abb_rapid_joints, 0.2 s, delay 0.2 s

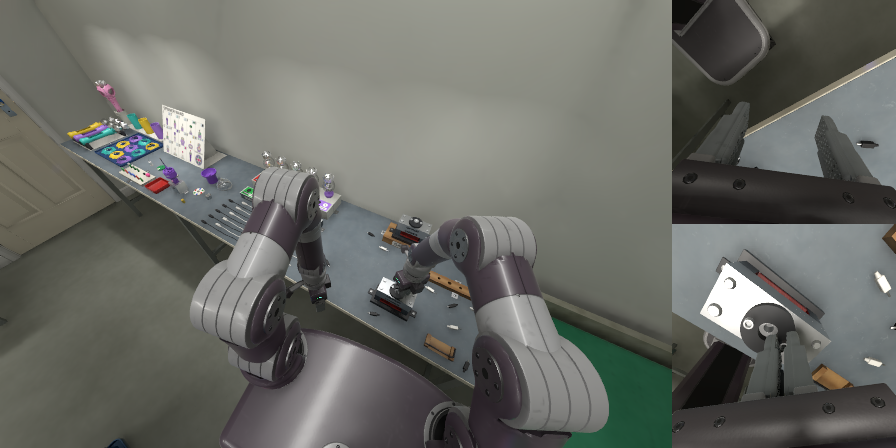R joints -21 30 36 92 0 23 161, 409 -57 129, -1 -1 -100, 65 -76 0, 9. L joints 6 4 58 117 6 2 -61, 272 210 129, 0 0 -100, 76 65 0, 70. Torso joints 794. Base. Camera 13 31 867, 60 26 -76, 39 -92 0
T_ROB_R: MoveAbsJ [-20.8,29.5,36.3,91.6,-0.5,23.0,160.8], vmax, fine, tool0;
T_ROB_R: g_MoveTo 8.7;
T_ROB_L: MoveAbsJ [5.7,3.8,57.5,116.5,5.7,2.0,-60.5], vmax, fine, tool0;
T_ROB_L: g_MoveTo 70.0;
Set_torso [794.3];
Set_base [0.0,0.0,0.0];

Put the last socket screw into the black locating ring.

T_ROB_R: MoveAbsJ [-20.8,29.7,36.2,91.5,-0.3,23.0,142.6], vmax, fine, tool0;
T_ROB_R: g_MoveTo 23.7;
